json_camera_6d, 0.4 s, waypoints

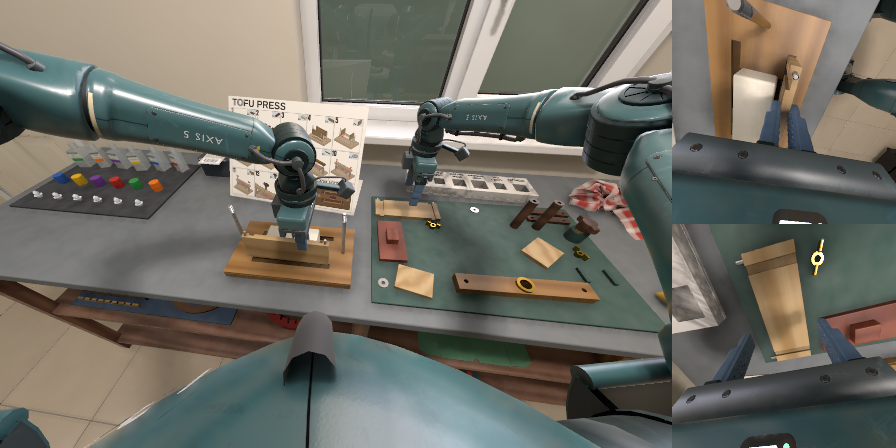R 215 -93 637, -1 69 72, -11 72 -69, 81. L -70 36 477, -3 69 72, -11 71 -69, 11. Base. Camera 481, 0 -69 -72
{"right": {"position": [0.215, -0.093, 0.637], "rotation": [0.994, 0.083, -0.067, -0.106, 0.719, -0.687], "gripper": 0.081}, "left": {"position": [-0.070, 0.036, 0.477], "rotation": [0.994, 0.097, -0.057, -0.109, 0.714, -0.692], "gripper": 0.011}, "base": [0.000, 0.000, 0.000]}

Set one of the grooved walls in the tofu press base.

{"right": {"position": [0.215, -0.093, 0.636], "rotation": [0.994, 0.083, -0.066, -0.106, 0.719, -0.687], "gripper": 0.081}, "left": {"position": [-0.069, 0.047, 0.487], "rotation": [0.993, 0.106, -0.049, -0.111, 0.717, -0.688], "gripper": 0.000}, "base": [0.000, 0.000, 0.000]}
